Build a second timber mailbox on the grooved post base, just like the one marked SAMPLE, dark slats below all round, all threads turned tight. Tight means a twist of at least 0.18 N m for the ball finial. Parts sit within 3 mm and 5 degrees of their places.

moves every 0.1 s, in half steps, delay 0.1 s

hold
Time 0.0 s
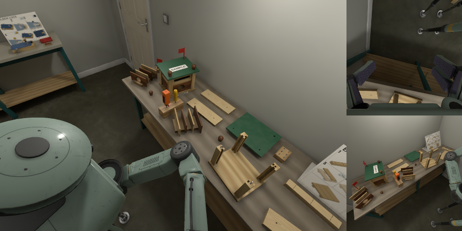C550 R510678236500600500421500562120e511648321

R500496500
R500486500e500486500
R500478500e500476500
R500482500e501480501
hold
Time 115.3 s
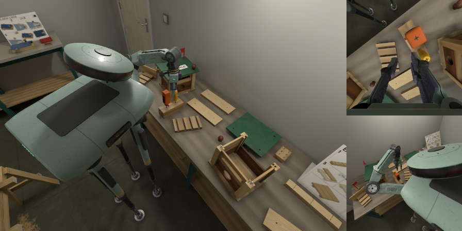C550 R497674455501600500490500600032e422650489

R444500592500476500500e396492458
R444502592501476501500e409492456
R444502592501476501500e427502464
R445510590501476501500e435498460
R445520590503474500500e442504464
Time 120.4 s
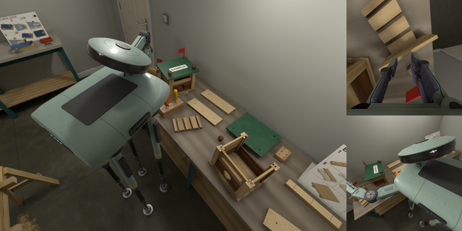C550 R444704579500600500473500596032e416666496

R499504499500558500500
R500504500500558500500
R500504500500560500500
R503504497500560500500e499500501
R500504497500558500500
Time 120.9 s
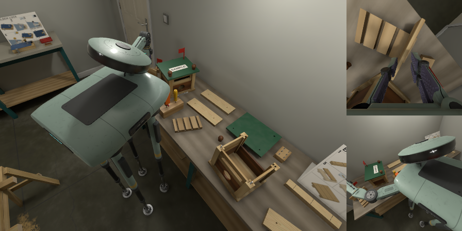C550 R444705579500600500529500596032e416667496

R501504499500554500500
R501508499500544500500
R500512500500528500500
R499508501500512500500
R500502500
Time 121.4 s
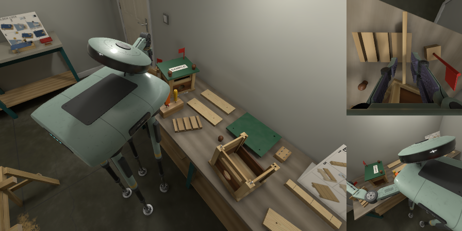C550 R444707579500600500559500581032e415669496

R501500499500500500500
hold
R500502500
R500516500e497502500
R501534501e494512500
R500540500e492516500
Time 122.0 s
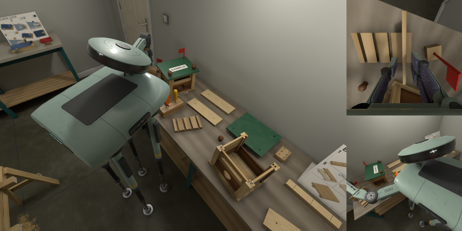C550 R445710578500600500559500581032e414670496

R500536500
R500520500
R500506500
hold
R500500500500500500477
hold
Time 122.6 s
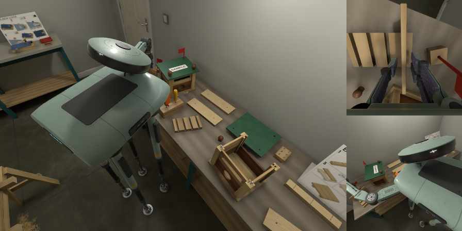C550 R445716579500600500559500581032e413673496

hold
hold
hold
hold
R500486500500500500497
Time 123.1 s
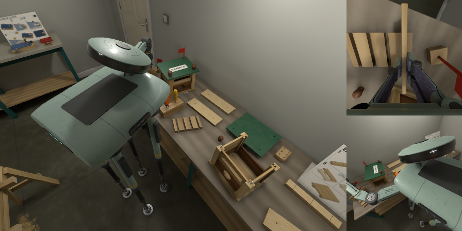C550 R445716579500600500559500581010e413673496

R500462500
R500432500
R500408500
R501398499e532442502
R503396497e538438502
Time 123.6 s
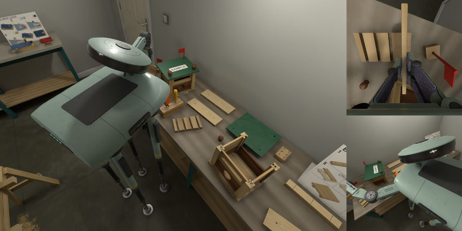C550 R445699579500600500559500581010e418663497

R503394497e547442503
R501392499e556442504
R506398497500502500500e566442503
R514404492499504501500e579436497
R533416483500508503500e564434486
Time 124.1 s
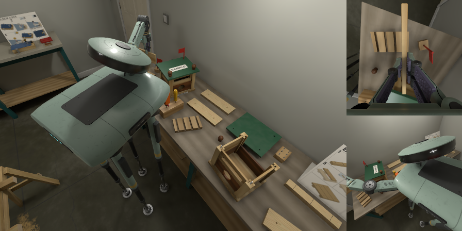C550 R446671578501600499560500580010e435646497

R560444468501514501500e512452475
R580472457501520501500e479472475
R589492457500524500500e481486482
R596500456500524500500e490490490
R599500453499524499500e500492494
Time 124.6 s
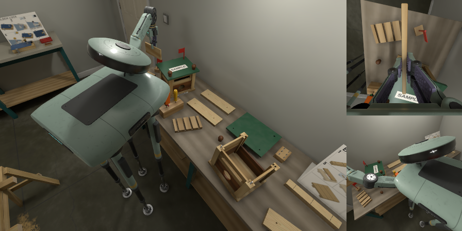C550 R465660568500600500573500569010e435638492

R592500452499524499500e503492494
R591500442499524499500e500492494
R578500431499524499500e492492491
R567500420499524499500
R556500411500524500500e475510496
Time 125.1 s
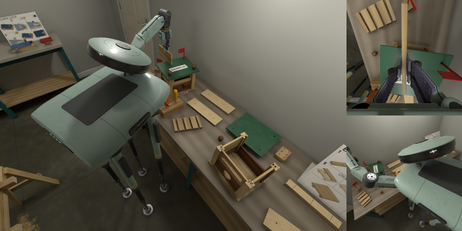C550 R489661552499600500586501550010e434636490

R549498407499524499500
R544498406499522499500
R544500406499522499500e486496491
R548500408499524499500e496492493
R551498408499524499500e506492497
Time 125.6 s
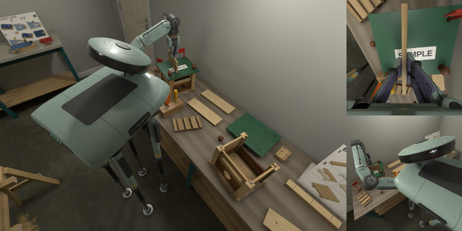C550 R503661526500600501595500530010e429636488

R551498408497524500500e514506509
R548500405497524500500e522518520
R546500406499524499500e525510518
R546498406499524499500e527496508
R548498405499522499500
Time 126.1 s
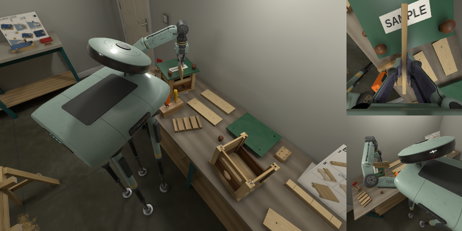C550 R516660500500600500600500507010e435636491

R552500407500524500500e553506521
R556502411500524500500e566508523
R560504415497524500500
R562512417497524500500e582512519
R562528420499522499500e583518521
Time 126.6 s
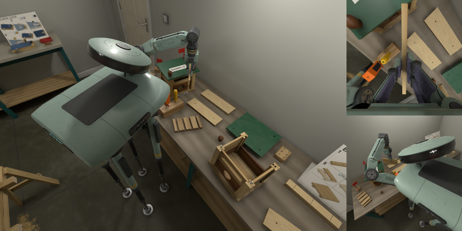C550 R531661475499600500599501484010e454637495

R561540425499522499500e573510511
R560544429499520499500e571506502
R553544436499518499500e576524508
R538538456499512499500e563534512
R523526475499508499500e535522508
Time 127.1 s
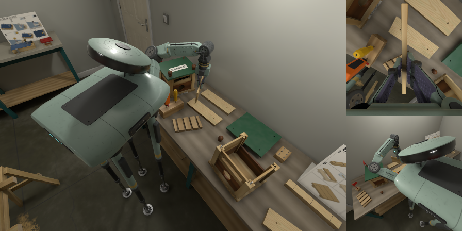C550 R547672456499600500594501466010e474642498

Re514508503
hold
R500500500
hold
B499498496
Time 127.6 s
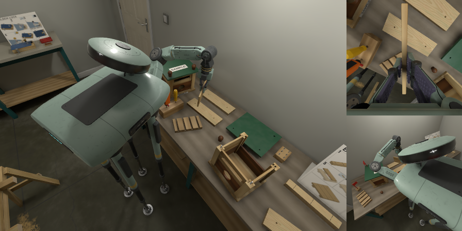C550 R549675454500600499593500464010e476643498

B498493483
B497486465
B495480452
B495478449
R500498500 B496482457
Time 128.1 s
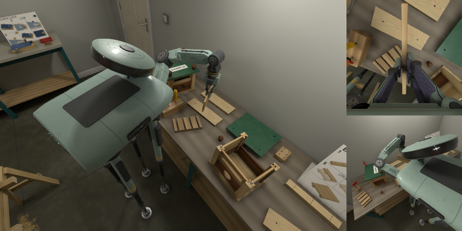C550 R561675435500600499589500454010e497643485

R499498501501500499500 B497489473
hold
hold
hold
hold
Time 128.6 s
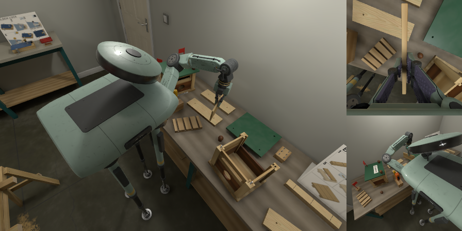C550 R568674423500600500585500448010e504643479

hold
hold
hold
R512494481500492500500
R524486458500484500500
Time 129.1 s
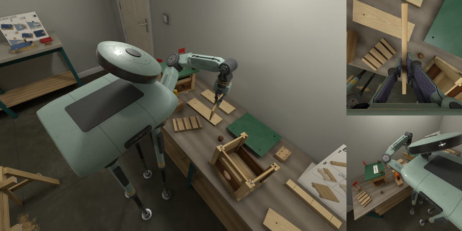C550 R569674421500600500587500450010e505642478

R536480439500476500500e559486463
R546476423500470500500e582496453
R549476415500466500500e585494442
R549476415501466499500e578492437
R548478414500466497500e575492431
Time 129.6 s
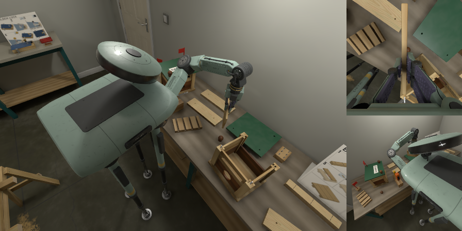C550 R581668401500600500597501476010e525639464

R549482415499466499500e561488428
R550488414499466499500e566500424
R550492414499466499500
R552498412499466499500
R551500411500466497500e549502412
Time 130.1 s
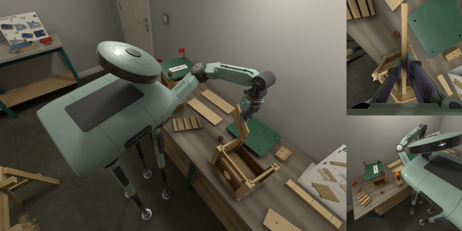C550 R594665377499600500600501508010e542637442

R551500411500464497500e549512407
R552500412499464499500e542510402
R550500416499466499500e530504400
R547502419499468499500e521502400
R537506437500476497500
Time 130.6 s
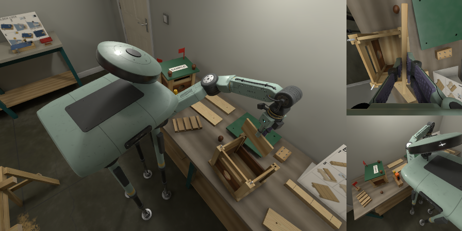C550 R608665353499600500592501540010e552639414

R524508461500484497500
R512506483
hold
hold
hold
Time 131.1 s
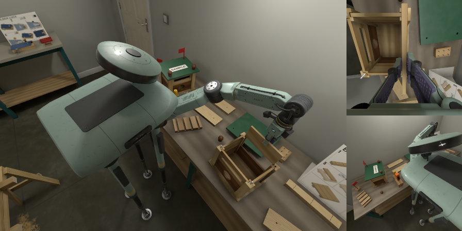C550 R611666348500600500588500547010e553640408

hold
R504502502503500500500
R507502502504498502500
hold
hold
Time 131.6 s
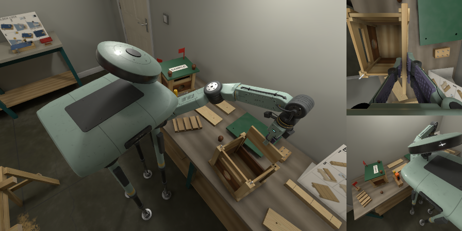C550 R612667348499600502588500547010e554641406

R500504500503500500500
R500508497504500502500
R502508496504500502500
R503508497
R501506499
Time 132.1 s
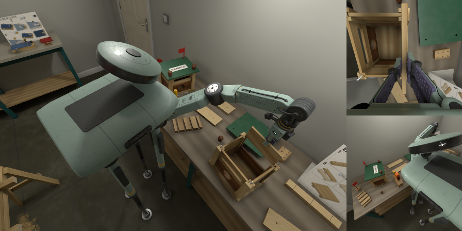C550 R612668348499600504588499547010e554642404

R500504497
R500504500497500500500
R499504501494500497500
R497504506494500497500
R497502506496500498500
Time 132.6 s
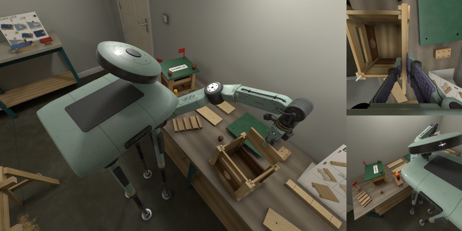C550 R612670348500600501588499547010e554642408

hold
hold
R500520500
R500540500
R501558501e506518527
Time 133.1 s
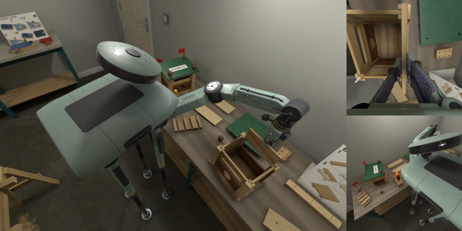C550 R612674348500600501588499547010e555644411

R500568500e506520530
R500562500
R500550500
R500536500
R499522499
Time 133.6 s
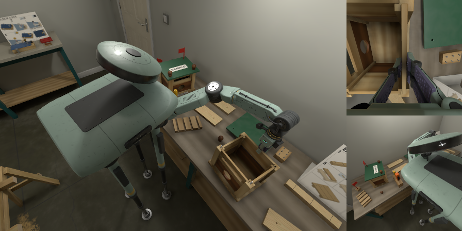C550 R612690348500600501588499547010e558650417

R499510499
hold
hold
R500500500500500500522
hold
hold
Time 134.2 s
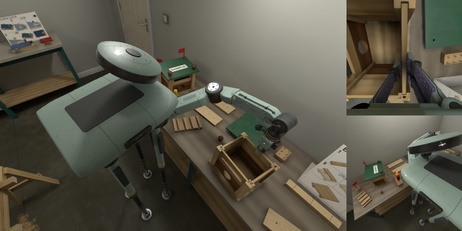C550 R612691348500600500588499547013e558650417

hold
hold
hold
R500488500500500500508
R501464501
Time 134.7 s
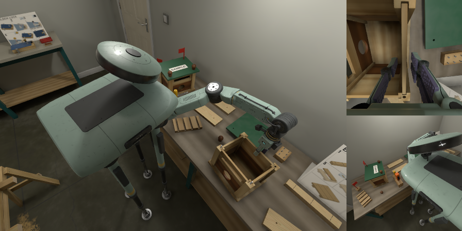C550 R612691348500600501588499547032e558650417

R504450518500498500500e487476501
R507454548500492500500e484474524
R513470578500484500500e483484546
R519488595500480500500e483494560
R518498601500480500500e481498565
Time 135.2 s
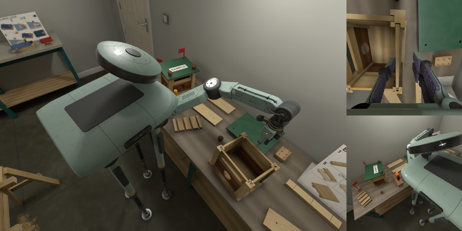C550 R614680361501600500584499555040e554645425

R518500601500480500500e481500562
R517500600500480500500e481502556
R517502600500480500500e480502552
R518502604501480501500e479502548
R517502602501480501500e482502542
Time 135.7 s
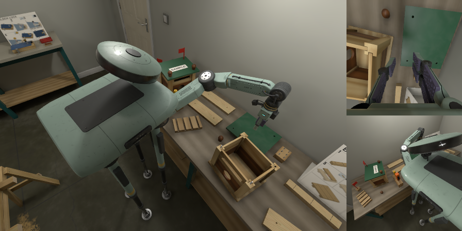C550 R619681389501600500572500570040e548646441

R518502604500480500500e479502542
R518500601500482500500
R518500604500480500500
R517502600500480500500
R516504587503482500500
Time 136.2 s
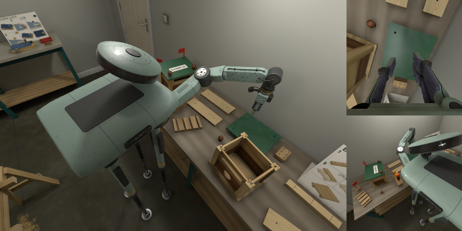C550 R624681417500600499557500582040e544648450

R511508561503488500500e493500510
R506508536501494499500
hold
hold
hold
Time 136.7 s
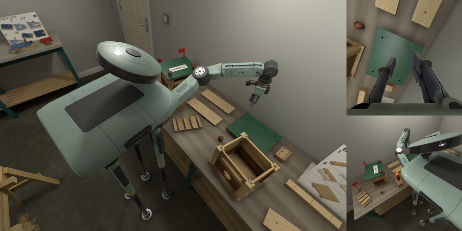C550 R626682429501600500551500586040e543648452

B498499502
B493495506
B485490513
B477484520
B469479527
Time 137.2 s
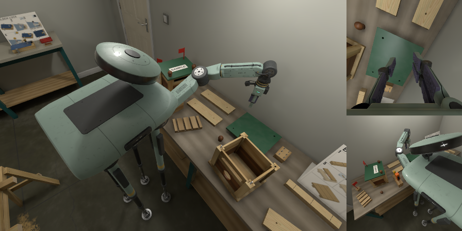C550 R623682429500600500548500587040e538648449

B463474532
B458470537
B454467541
B450464545
B448462547
